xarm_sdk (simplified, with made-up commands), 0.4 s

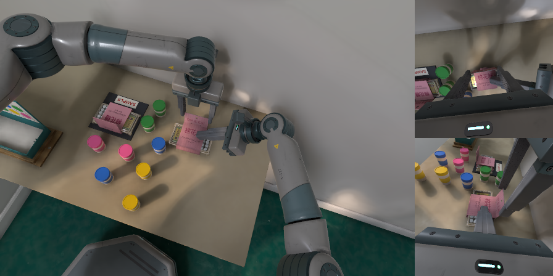R 658 3 838, -21 73 -65, 96 29 0, 0. L 694 46 874, 0 0 -100, 29 -96 0, 79. Base. Camera 356 -167 1566, 38 18 -91, 54 -84 6
right.set_servo_cartesian([657.5, 3.1, 838.2, 179.6, -49.6, 106.9])
right.set_gripper_position(0)
left.set_servo_cartesian([694.1, 45.5, 874.5, -179.8, -0.3, 17.0])
left.set_gripper_position(527)
base.move(0.0, 0.0, 0.0)

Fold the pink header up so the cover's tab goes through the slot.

right.set_servo_cartesian([656.5, 2.7, 831.9, 179.9, -49.0, 106.6])
right.set_gripper_position(3)
left.set_servo_cartesian([690.0, 44.7, 875.0, -180.2, -0.2, 18.0])
left.set_gripper_position(508)
base.move(-0.2, 0.0, 0.0)
